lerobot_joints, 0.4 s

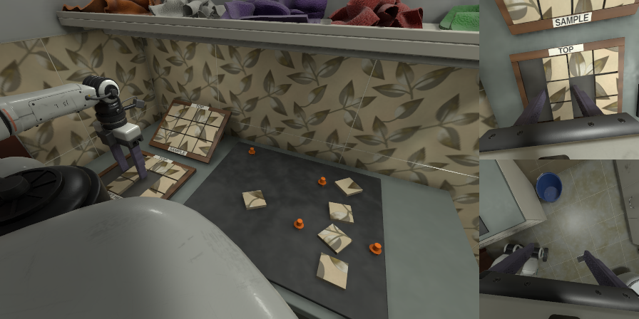R joints 136 61 -118 102 -67 98 -142, 419 -336 219, 0 0 -100, 0 -100 0, 128. L joints 91 125 -96 91 -91 85 -3, 128 689 28, 0 0 -100, 51 -86 0, 70. Torso joints 313. Base. Head 56 38. Camera 118 72 475, 44 65 -62, 83 -56 0
{"right_j1.pos": 135.6, "right_j2.pos": 60.7, "right_j3.pos": -118.5, "right_j4.pos": 102.3, "right_j5.pos": -67.0, "right_j6.pos": 97.7, "right_j7.pos": -142.2, "right_grip.pos": 100, "left_j1.pos": 90.6, "left_j2.pos": 124.6, "left_j3.pos": -95.7, "left_j4.pos": 91.2, "left_j5.pos": -90.6, "left_j6.pos": 84.9, "left_j7.pos": -2.9, "left_grip.pos": 55, "t1.pos": 312.9, "forward.pos": 0.0, "left.pos": 0.0, "turn_left.pos": 0.0, "pan.pos": 56.0, "tilt.pos": 38.0}

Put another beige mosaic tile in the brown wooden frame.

{"right_j1.pos": 135.6, "right_j2.pos": 60.7, "right_j3.pos": -118.5, "right_j4.pos": 102.3, "right_j5.pos": -67.0, "right_j6.pos": 97.7, "right_j7.pos": -142.2, "right_grip.pos": 100, "left_j1.pos": 88.8, "left_j2.pos": 124.2, "left_j3.pos": -90.0, "left_j4.pos": 93.7, "left_j5.pos": -89.6, "left_j6.pos": 89.0, "left_j7.pos": 1.0, "left_grip.pos": 55, "t1.pos": 313.0, "forward.pos": -0.1, "left.pos": 0.0, "turn_left.pos": 0.0, "pan.pos": 56.0, "tilt.pos": 38.0}
